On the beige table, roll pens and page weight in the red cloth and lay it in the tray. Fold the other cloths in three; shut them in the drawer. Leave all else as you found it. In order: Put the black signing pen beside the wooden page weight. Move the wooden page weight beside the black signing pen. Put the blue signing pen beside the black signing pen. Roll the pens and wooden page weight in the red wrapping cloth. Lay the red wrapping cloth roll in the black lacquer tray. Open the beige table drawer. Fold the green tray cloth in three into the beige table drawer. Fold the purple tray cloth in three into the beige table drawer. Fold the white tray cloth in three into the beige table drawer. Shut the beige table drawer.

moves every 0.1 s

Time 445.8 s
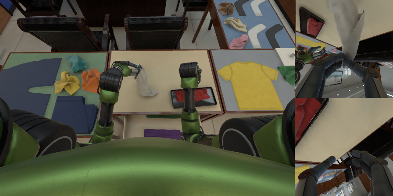C569 R563667359500574567418461542040t500471645i512528647m488528646e555655251 L485642350561561551434503575000t500506642i512494645m488493645e442654239 E500569

L475530497495498506500
L475530497495498506500
L474530498495498506500
L475529498496498506500
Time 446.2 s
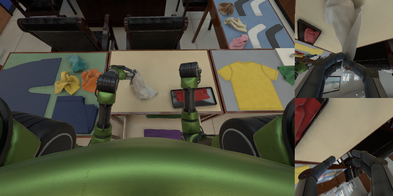C569 R563667359500574567418461542040t500471645i512528647m488528646e555655251 L477653349556567549432503573000t500506642i512494645m488493645e442654234 E500569

L475529498496498506500
L475527498496498505500
L476526498495498505500
L476525498495498505500
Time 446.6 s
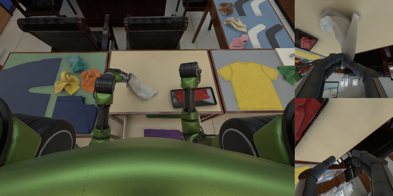C569 R563667359500574567418461542040t500471645i512528647m488528646e555655251 L468662349551573546430503572000t500506642i512494645m488493645e443653231 E500569

L477524498495497505500
L477524498495497505500
L477524498496497505500
L477524498496498505500
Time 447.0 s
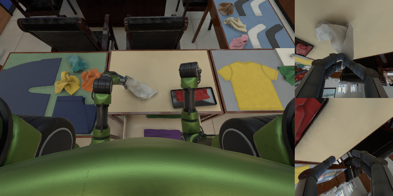C569 R563667359500574567418461542040t500471645i512528647m488528646e555655251 L461670349545578544428503570000t500506642i512494645m488493645e444653230 E500569

L476524498495498505500
L476524498495498505500
L477523498495498505500
L477524498495498505500
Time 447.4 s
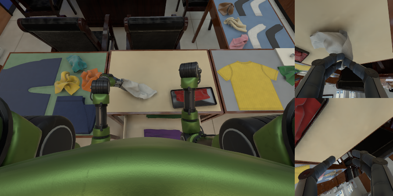C569 R563667359500574567418461542040t500471645i512528647m488528646e555655251 L453678348540582540427503568000t500506642i512494645m488493645e445653230 E500569

L477523498495498505500
L477524498495498505500
L477524498496498505500
L477524498496498505500
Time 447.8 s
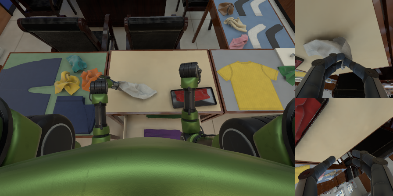C569 R563667359500574567418461542040t500471645i512528647m488528646e555655251 L445687348535586536425503566000t500506642i512494645m488493645e446653231 E500569

L477523498496498505500
L477523498495498506500
L478522499495498505500
L484516499497498504500
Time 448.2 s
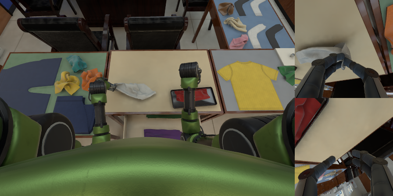C569 R563667359500574567418461542040t500471645i512528647m488528646e555655251 L438694347529590532424502565000t500506642i512494645m488493645e447654233 E500569

hold
hold
hold
hold
hold
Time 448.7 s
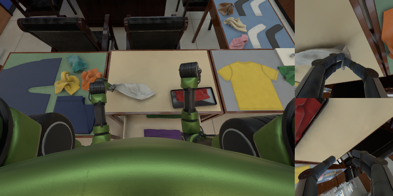C569 R563667359500574567418461542040t500471645i512528647m488528646e555655251 L436696347528591532423501564000t500506642i512494645m488493645e447654233 E500569

R493501502497494495500
R486503505494488490500
R480505508492484486500
R479505509491482485500
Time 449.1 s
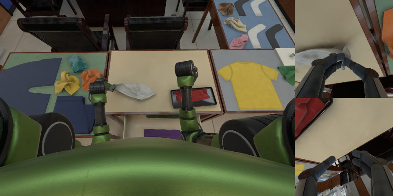C569 R558668361500578562410473533040t500471645i512528647m488528646e554654253 L436696347528591532423501564000t500506642i512494645m488493645e447654233 E500569

R478506508491481486500
R478506508491480486500
R477506508491480487500
R477506509491480487500
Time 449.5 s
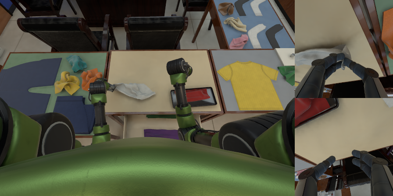C569 R551670364500585553401491514040t500471645i512528647m488528646e553654258 L436696347528591532423501564000t500506642i512494645m488493645e447654233 E500569

R476507509491480488500
R476508509491479488500
R476508508491479489500
R476508508491478490500
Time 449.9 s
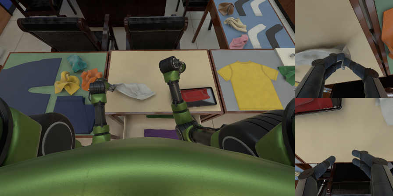C569 R543673367500590544401505491040t500471645i512528647m488528646e550653263 L436696347528591532423501564000t500506642i512494645m488493645e447654233 E500569

R476508508492478490500
R475508509492478491500
R475509509492478491500
R474509509491477492500
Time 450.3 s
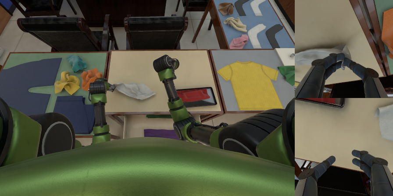C569 R535676370500594535407513465040t500471645i512528647m488528646e548652267 L436696347528591532423501564000t500506642i512494645m488493645e447654233 E500569

R475509508491477492500
R474509508491477493500
R474510509491477494500
R474511509491477495500
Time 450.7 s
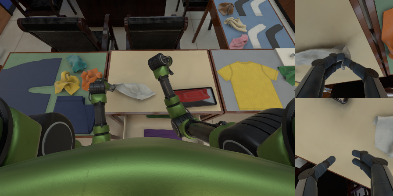C569 R526680373500597524421515441040t500471645i512528647m488528646e545651271 L436696347528591532423501564000t500506642i512494645m488493645e447654233 E500569

R473511509491477495500
R473511508492477496500
R472511509492476496500
R472512509492476497500
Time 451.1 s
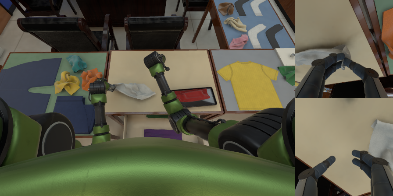C569 R517684376500599514440512421040t500471645i512528647m488528646e542649276 L436696347528591532423501564000t500506642i512494645m488493645e447654233 E500569

R472512509491476498500
R472512508491476498500
R472512508491476499500
R473512508492477499500
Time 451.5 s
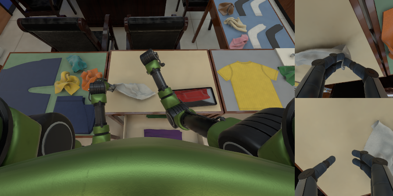C569 R508688378500600504464504407040t500471645i512528647m488528646e539646282 L436696347528591532423501564000t500506642i512494645m488493645e447654233 E500569

R481508506495484500500
R489504503
R497501500499497501500
hold
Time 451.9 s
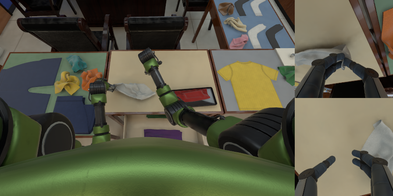C569 R504690379500600500475500403040t500471645i512528647m488528646e537645285 L436696347528591532423501564000t500506642i512494645m488493645e447654233 E500569

R501499499
hold
R499501494500499500500
R496506484500498500500
R493510475500496500500
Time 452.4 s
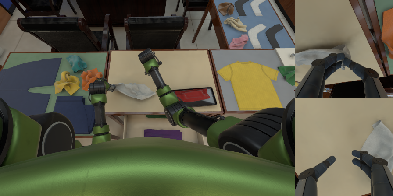C569 R503691378500600500475500403040t500471645i512528647m488528646e537645284 L436696347528591532423501564000t500506642i512494645m488493645e447654233 E500569

R491513471500496500500
R490514472500496500500
R490515475500496500500
R490516479
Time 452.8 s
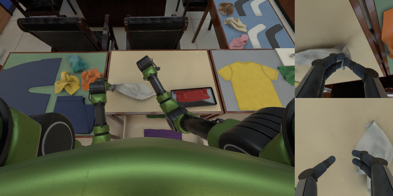C569 R500695369500600500480500402040t500471645i512528647m488528646e538648277 L436696347528591532423501564000t500506642i512494645m488493645e447654233 E500569

R491517482500497500500
R492514486
R495509491500498500500
R498504495
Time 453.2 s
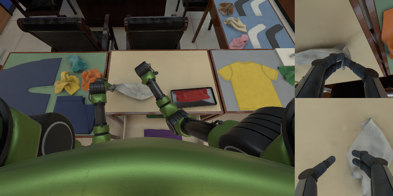C569 R497700365500600500483500402040t500471645i512528647m488528646e539649274 L436696347528591532423501564000t500506642i512494645m488493645e447654233 E500569

R500501498
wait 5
R501499500
hold
hold
R501499499
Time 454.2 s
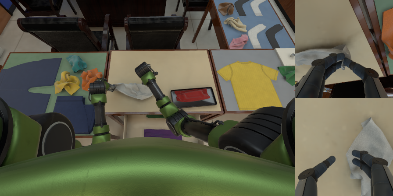C569 R497701364500600500483500401040t500471645i512528647m488528646e539649273 L436696347528591532423501564000t500506642i512494645m488493645e447654233 E500569

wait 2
R500504494500496500500t500498500i500502500m500502500
R498508489500492500500
R497511485500489500500
R497512483501488501500
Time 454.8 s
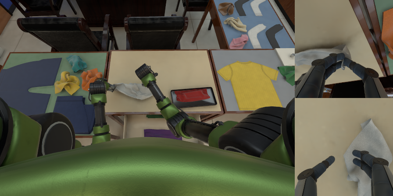C569 R497703362501600500490500401043t500469645i512529647m488529646e540650271 L436696347528591532423501564000t500506642i512494645m488493645e447654233 E500569

R497512484500488501500
R498512485500489500500
R498511488500492500500
R499511490
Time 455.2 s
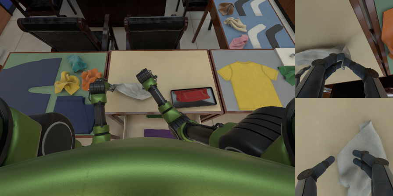C569 R496707357500600500502500400044t500469645i512529647m488530646e543652267 L436696347528591532423501564000t500506642i512494645m488493645e447654233 E500569

R499510492
R499509493
R500509494
R500509495
